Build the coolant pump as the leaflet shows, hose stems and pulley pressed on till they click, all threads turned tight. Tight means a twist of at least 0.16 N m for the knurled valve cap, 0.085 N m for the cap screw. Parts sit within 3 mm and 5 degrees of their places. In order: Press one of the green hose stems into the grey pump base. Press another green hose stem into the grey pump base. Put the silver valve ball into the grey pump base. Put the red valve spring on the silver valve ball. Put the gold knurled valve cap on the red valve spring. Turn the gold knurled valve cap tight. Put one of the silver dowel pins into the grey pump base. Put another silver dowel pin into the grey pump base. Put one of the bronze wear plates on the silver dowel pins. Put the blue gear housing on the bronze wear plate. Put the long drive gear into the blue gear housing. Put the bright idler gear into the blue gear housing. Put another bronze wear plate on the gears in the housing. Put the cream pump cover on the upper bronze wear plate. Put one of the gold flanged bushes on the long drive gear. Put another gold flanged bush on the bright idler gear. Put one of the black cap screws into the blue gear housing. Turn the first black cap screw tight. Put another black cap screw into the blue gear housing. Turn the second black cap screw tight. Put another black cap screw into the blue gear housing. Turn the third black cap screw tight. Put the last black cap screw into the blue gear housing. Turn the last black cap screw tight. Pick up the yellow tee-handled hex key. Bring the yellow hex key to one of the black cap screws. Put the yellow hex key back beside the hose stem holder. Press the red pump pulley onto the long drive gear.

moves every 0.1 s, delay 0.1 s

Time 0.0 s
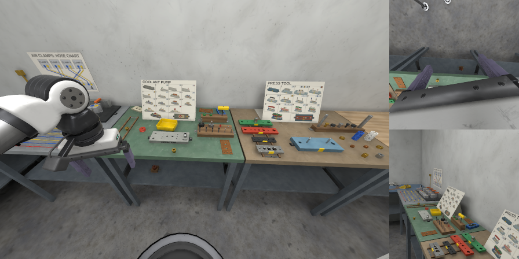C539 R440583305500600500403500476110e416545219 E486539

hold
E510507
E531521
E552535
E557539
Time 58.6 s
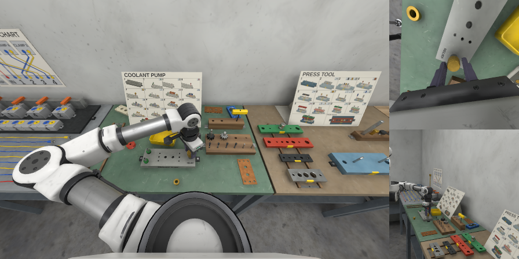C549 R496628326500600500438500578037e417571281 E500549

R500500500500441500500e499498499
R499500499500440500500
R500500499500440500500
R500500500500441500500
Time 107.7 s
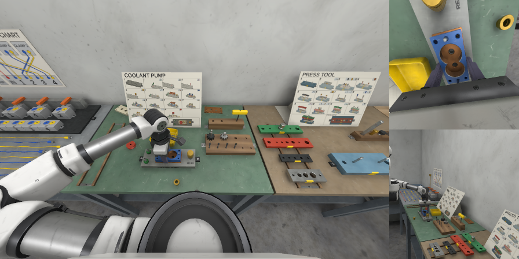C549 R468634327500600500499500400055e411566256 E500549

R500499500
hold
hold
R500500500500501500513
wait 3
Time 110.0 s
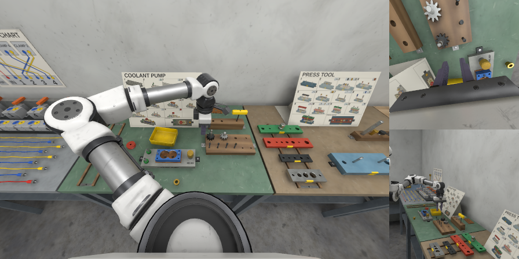C549 R513615350500600500498500400028e433553302 E500549

R523506512
R511505506
R504502502
hold
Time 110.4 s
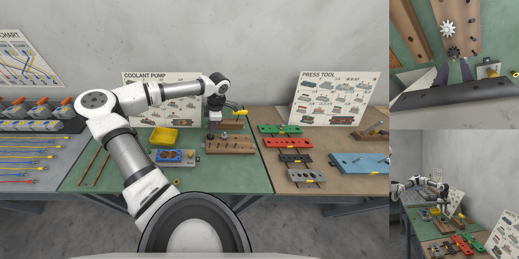C549 R522617355501600500499500400028e442553312 E500549

hold
R499504500500501500500
R499510500
R500519500
R500524500
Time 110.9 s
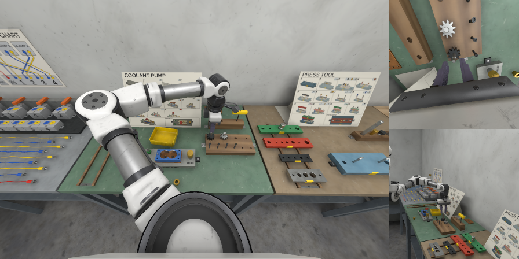C549 R522619355501600500498500400028e441554312 E500549

R500519499
R500511500
R500507500
R500507500500500500472
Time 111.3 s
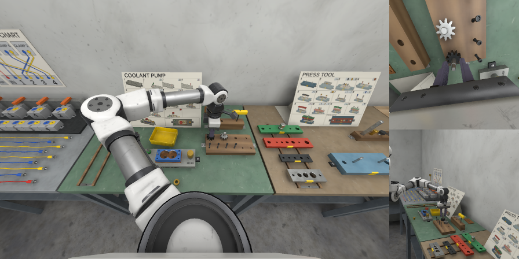C549 R522627355501600500498500400028e441558313 E500549

hold
R500501500
hold
hold
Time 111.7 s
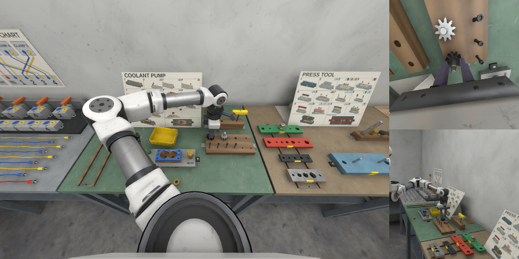C549 R522629355501600500498500400016e441559313 E500549

hold
R500498500
R500486500
R498473499
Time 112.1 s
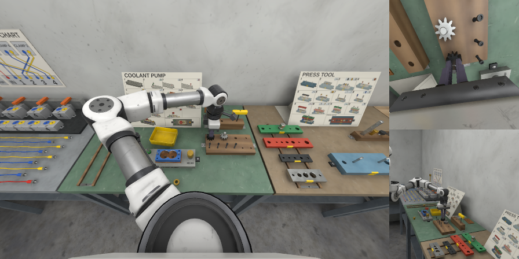C549 R522628355501600500498500400011e441558313 E500549

R485471492
R470477485e475493473
R457485479
R451492475
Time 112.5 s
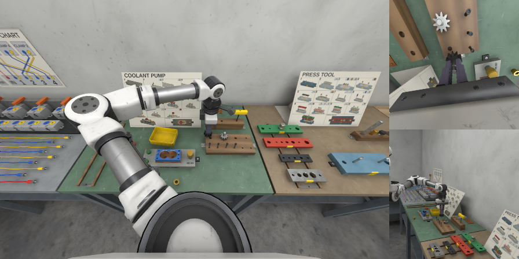C549 R516618352501600500498500400011e436554307 E500549

R448496473
R448497473
R448499473
R449502473
